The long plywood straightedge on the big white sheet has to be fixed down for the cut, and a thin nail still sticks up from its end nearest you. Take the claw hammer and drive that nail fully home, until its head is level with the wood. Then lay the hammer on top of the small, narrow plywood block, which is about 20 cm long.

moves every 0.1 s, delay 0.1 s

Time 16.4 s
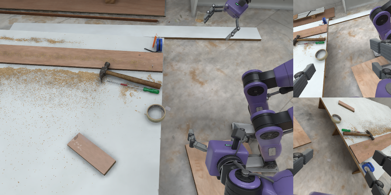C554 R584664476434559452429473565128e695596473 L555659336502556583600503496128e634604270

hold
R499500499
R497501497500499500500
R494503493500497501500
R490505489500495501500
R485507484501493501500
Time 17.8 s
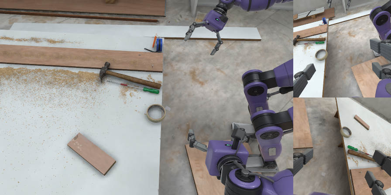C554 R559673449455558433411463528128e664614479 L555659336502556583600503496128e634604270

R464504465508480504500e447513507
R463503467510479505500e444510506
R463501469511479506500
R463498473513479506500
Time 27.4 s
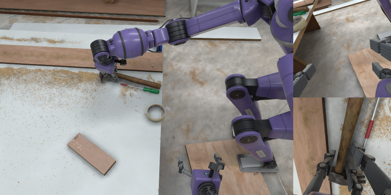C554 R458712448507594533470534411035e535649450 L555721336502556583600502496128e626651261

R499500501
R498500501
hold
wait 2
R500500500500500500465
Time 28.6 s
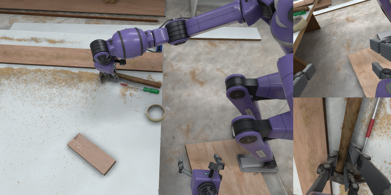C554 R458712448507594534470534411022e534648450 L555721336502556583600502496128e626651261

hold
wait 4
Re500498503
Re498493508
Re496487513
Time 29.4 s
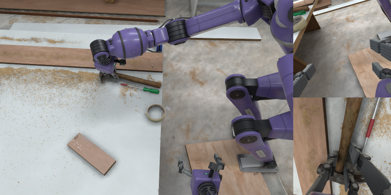C554 R458712448507594534470534411022e534647451 L555721336502556583600502496128e626651261

Re495485513
Re495485511
Re495486509
Re496485509
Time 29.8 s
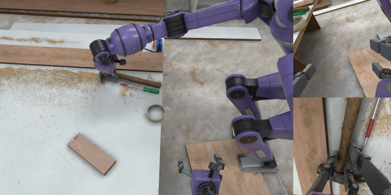C554 R458712448507594534470534411022e531640456 L555721336502556583600502496128e626651261

Re495483508
R500500500e495482507
Re494482505
Re494483503
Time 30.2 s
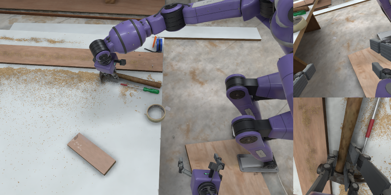C554 R458712448507594534470534411022e529633459 L555721336502556583600502496128e626651261

Re494482502
Re494481501
Re494483499
Re496484499
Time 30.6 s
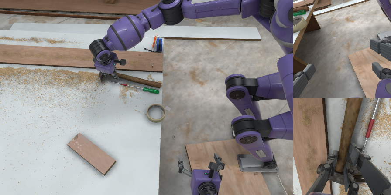C554 R458712448507594534470534411022e526625459 L555721336502556583600502496128e626651261

Re495482497
R500499500e494482496
R500488500
R501473500
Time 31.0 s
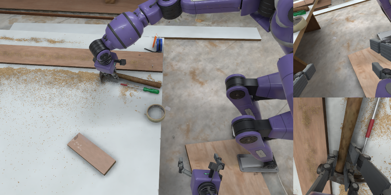C554 R458711448507594533470534411022e524618458 L555721336502556583600502496128e626651261

R503461498497502503500
R508457495494504506500
R513468494492506509500
R516482493490508510500
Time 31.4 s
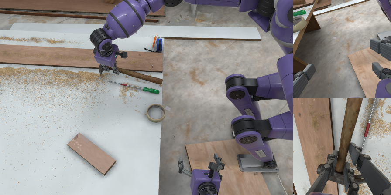C554 R461695446500597526462524411022e528607473 L555721336502556583600502496128e626651261

R517491492489508511500e521488538
R517492492488508511500e522489535
R518492492488508511500
R518493492488508511500
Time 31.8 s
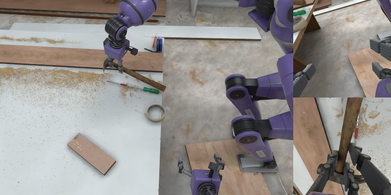C554 R469692443486598510449501414022e538603489 L555721336502556583600502496128e626651261

R517493492489508511500
R517493492489507511500
R517493492488507511500
R518493493488508511500
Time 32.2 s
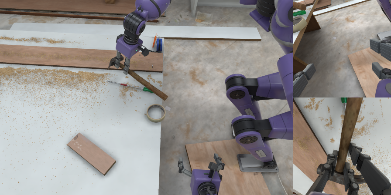C554 R477690440469595496441477423022e549602501 L555721336502556583600502496128e626651261

R518493494489507511500
R518493494489506511500
R518493497488505512500
R518493501487502512500
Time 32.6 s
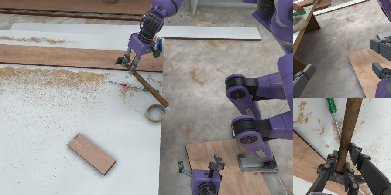C554 R484688437454587485439457433022e561602511 L555721336502556583600502496128e626651261

R518494506487499512500
R518493509488498513500
R518493510488497513500
R518494510488497512500
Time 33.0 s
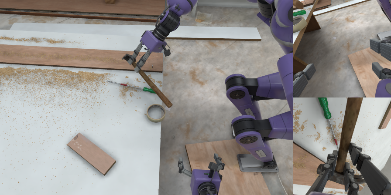C554 R492685440438572469450434444022e577600519 L555721336502556583600502496128e626651261

R514495508491498509500
R508497505495498506500
R505497504497499504500
R505498503497499503500
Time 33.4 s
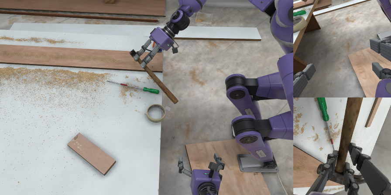C554 R497684443432560459461422451022e585599522 L555721336502556583600502496128e626651261

R505499499496498504500
R504499500497499504500e514512504
R505497504497500504500e521516505
R507497503496499504500e524518505
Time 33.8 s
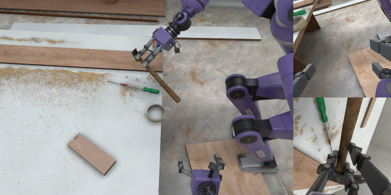C554 R500683444429554454466417455022e592603523 L555721336502556583600502496128e626651261

R506496503495498505500e528524504
R506495506495499506500e535528504
R507495506495500507500e537531502
R508495506494500507500
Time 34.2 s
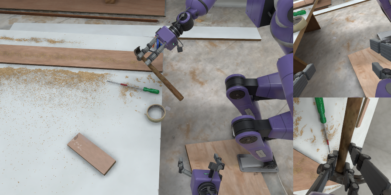C554 R503682446427546449472413460022e605614525 L555721336502556583600502496128e626651261

R511494508491498509500
R515494511489498512500
R517494513488499513500e563563473
R518495512488498513500e552553469
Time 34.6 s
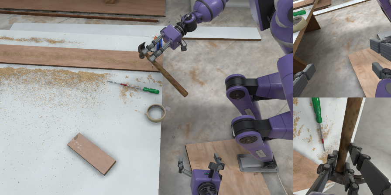C554 R509680450423525441489404474022e630637519 L555721336502556583600502496128e626651261

R519505511487498510500e539545468
R519516510488499505500
R512522506493500499500
R505522501497501495500
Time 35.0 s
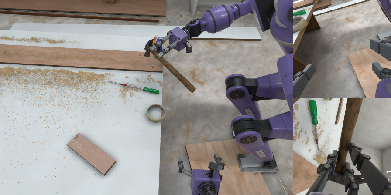C554 R517685455423509437498401489022e643651508 L555721336502556583600502496128e626651261

R501513499499500496500
R500503499500500498500
R500499499
hold
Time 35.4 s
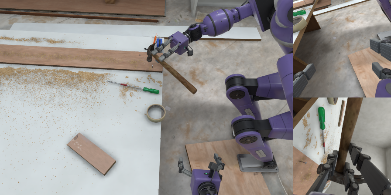C554 R517689455423512437492401490022e642651509 L555721336502556583600502496128e626651261

R500493500500499503500
R498458497501498515500
R498428495502497526500e513514485
R499445496502498520500e508512488
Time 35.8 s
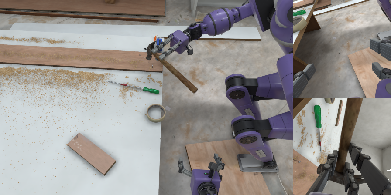C554 R517677454424501435508401489022e645653506 L555721336502556583600502496128e626651261

R501493499500500504500e503504496
R506571501499502478500e494493508
R513626503500503460500e478485518
R512594505500503470500e480490513
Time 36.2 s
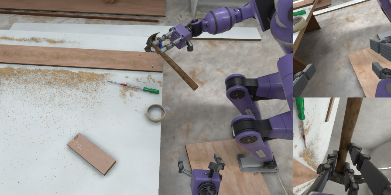C554 R519698454425517436488401488022e641651508 L555721336502556583600502496128e626651261

R504521504501501492500
R497456504499501510500
R488397501497499530500e517510487
R490405496500498528500e509512488
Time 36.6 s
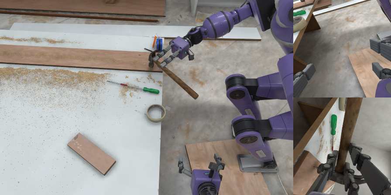C554 R518686454424508436500401488022e644653506 L554721336502556583600502496128e626651261

R500477499500499507500e504505495
R507568503498502480500e494495505
R513624504499503461500e476487517
R512594505501502471500
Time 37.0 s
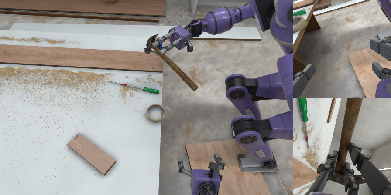C554 R519691454424513436493401488022e640651509 L555721336502556583600502496128e626651261

R504521504502501492500
R497457506500502509500
R488398502497499529500e520508487
R490405496498498526500
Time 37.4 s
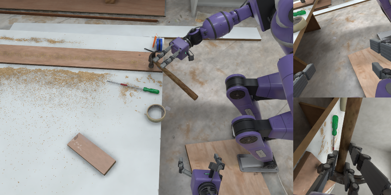C554 R517680454424501435509401487022e644654505 L555721336502556583600502496128e626651261

R499476499499500505500
R507568503499502479500
R513624504500503460500e473487518
R512593505501502470500e477493512
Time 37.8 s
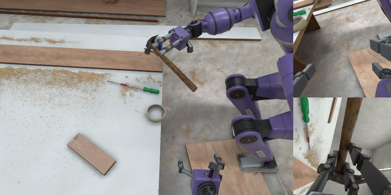C554 R519693454425514436492401488022e639651509 L555721336502556583600502496128e626651261

R504522505502501492500e494494506
R498459508500502513500e519501493
R489399504497500531500e524511484
R490405497498499527500e511508490
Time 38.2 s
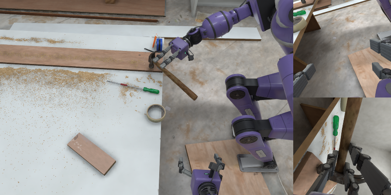C554 R518689454424509436499401487022e644654506 L554721336502556583600502496128e626651261

R499475499500500506500e503499500
R506564502499501479500e491490510
R512621503499503460500e472485519
R512595505501503469500e474491514
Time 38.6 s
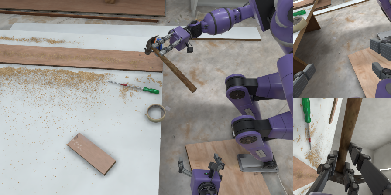C554 R519701453426520436483402489023e639651509 L555721336502556583600502496128e626651261

R505532505502501489500e488493508
R502495511498504497500e503486508
R494459512495504507500e512491502
R493453503495501508500
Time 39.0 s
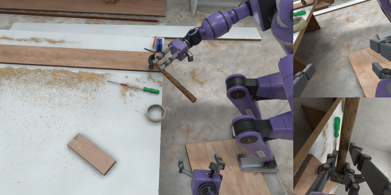C554 R518696455424515437490401488022e641651509 L554721336502556583600502496128e626651261

R497473499498500503500
hold
R500498500
hold
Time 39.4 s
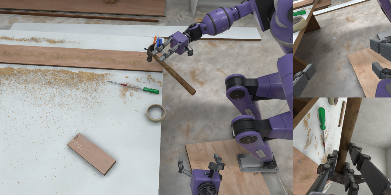C554 R518689455424513437492401490022e641649510 L555721336502556583600502496128e626651261

hold
R496466500499498511500
R494439499498497520500
R496455499499498515500
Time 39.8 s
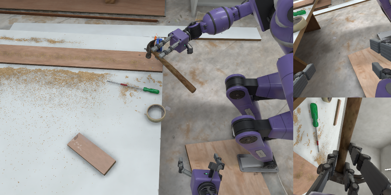C554 R516676455424501434507401491022e642650509 L555721336502556583600502496128e626651261

R500497500499499502500e500506496
R505567502499500479500e487497506
R511623504499501461500e469489516
R511596505500501470500e472492512
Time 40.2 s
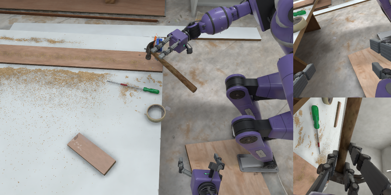C554 R518701455428519433481402493023e635649511 L555721336502556583600502496128e626651261

R505530505502501490500e492493506
R503474508501503508500e522498496
R497503500499500499500
hold
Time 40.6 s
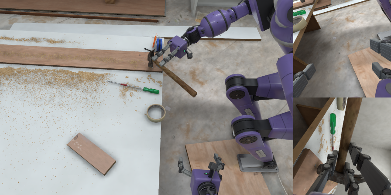C554 R517699454428517432485402491022e635650511 L555721336502556583600502496128e626651261

hold
hold
L500500500
R502498502
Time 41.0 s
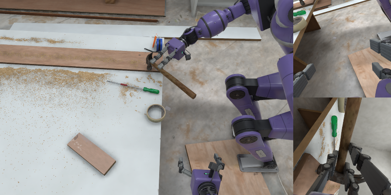C554 R517701453429519432482402491022e633649512 L555721336502556583600502496128e626651261

R502488502
R501476503499502501500
R502468505500504509500
R503475506500504510500
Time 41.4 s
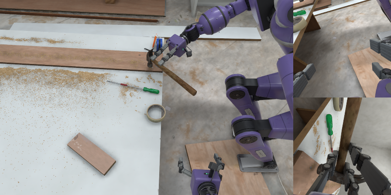C554 R518692455425516435487401492022e637646513 L555721336502556583600502496128e626651261

R501487504499502506500
hold
R500499499
hold
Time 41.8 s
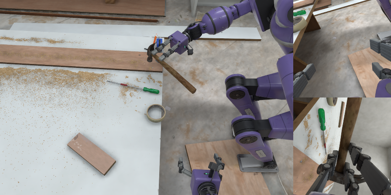C554 R518690456424513436490401493022e640648511 L555721336502556583600502496128e626651261

hold
R496468500500498510500
R492443500500496518500e503506495
R494457500500497513500
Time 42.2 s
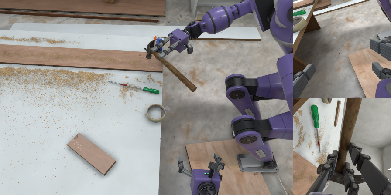C554 R516675456426501433505400492022e640648511 L555721336502556583600502496128e626651261

R500496500499499502500
R508561501499500481500
R515617502500501463500e471489514
R514599505501501469500e471494510
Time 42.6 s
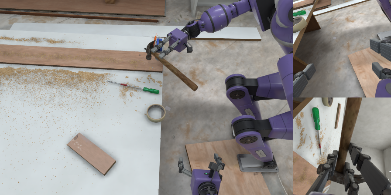C554 R519701455429520432478403494023e634646513 L555721336502556583600502496128e626651261

R507541505502501486500e486496505
R499502501499500500500
R497503502499500501500
R498504499498500494500
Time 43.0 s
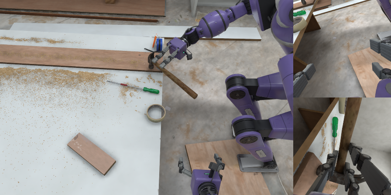C554 R518701454430516431487401490022e634650511 L555721336502556583600502496128e626651261

hold
hold
R501494500
R501483501499501498500
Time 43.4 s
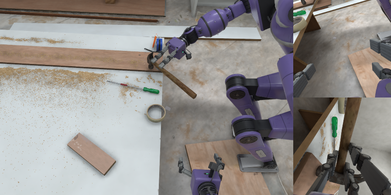C554 R518701454430520431481402491022e633647513 L555721336502556583600502496128e626651261

R499472503499502505500
R499470504500503510500
R499481504500503508500
hold
